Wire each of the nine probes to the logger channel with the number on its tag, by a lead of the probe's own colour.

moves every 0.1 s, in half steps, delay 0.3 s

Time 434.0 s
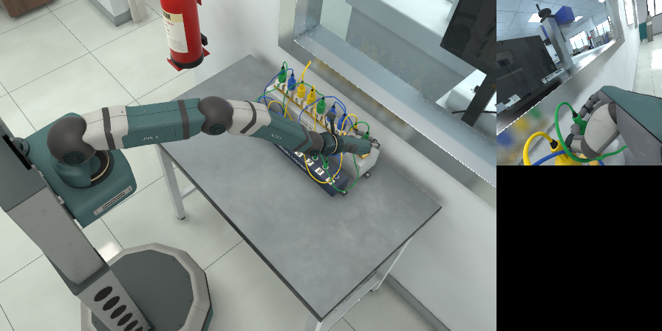C556 R596793474550545573581503442009t519530607i518562608m507545563e478718432

R475472463500504500500t499492500
R467454450500506500500
R460440446500506500500
R455426449499506503500
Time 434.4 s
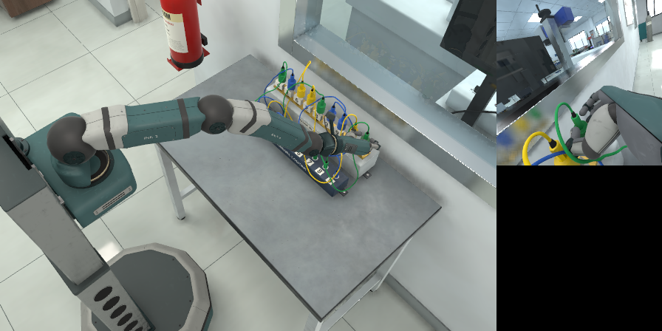C556 R595792472551545573581503442019t517524606i517570608m507544572e478715432

R445420456498504505500
R425434474495500512500
R404458495493496517500
R393480512491492522500
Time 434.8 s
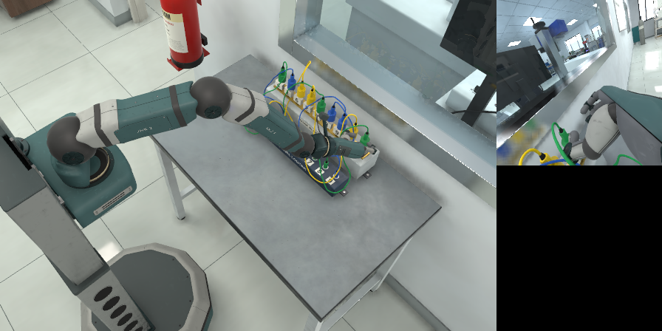C556 R587780461554545571578504438025t517519607i516574608m507544574e477694428

R391496522490490525500
R390508525490490525500
R389516523490488525500
R392520524489488523500
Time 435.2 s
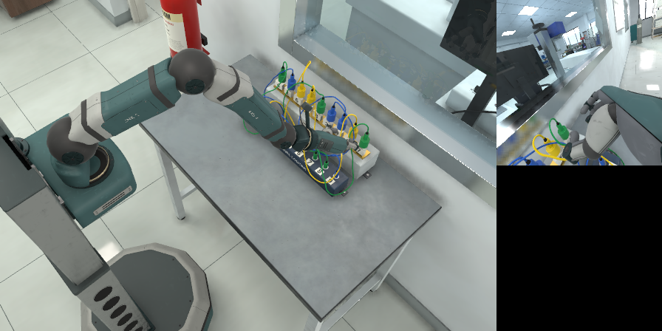C556 R569771458548554569579509439025t517519607i516574608m507544574e468672426

R392522524489486523500
R392524524489486523500
R393522523489486523500
R408518520490488520500
